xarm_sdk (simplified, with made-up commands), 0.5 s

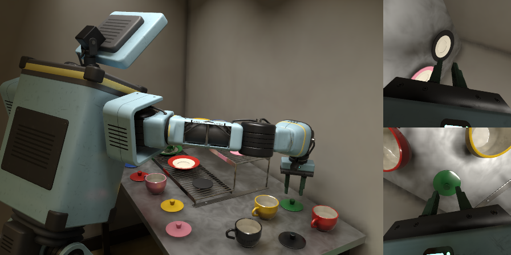R 463 -622 67, -1 -1 -100, -35 94 0, 40. L 739 247 128, 78 0 -62, 62 0 78, 23. Base. Camera -662 -858 666, 81 49 -32, 53 -85 3
right.set_servo_cartesian([463.1, -621.9, 67.0, -179.8, -0.4, -159.8])
right.set_gripper_position(311)
left.set_servo_cartesian([739.1, 246.7, 127.8, 128.5, 0.1, 90.0])
left.set_gripper_position(181)
base.move(0.0, 0.0, 0.0)

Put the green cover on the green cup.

right.set_servo_cartesian([462.9, -622.0, 30.5, -179.8, -0.3, -159.8])
right.set_gripper_position(10)
left.set_servo_cartesian([739.1, 246.7, 128.0, 128.5, 0.1, 90.0])
base.move(0.0, 0.3, 0.0)
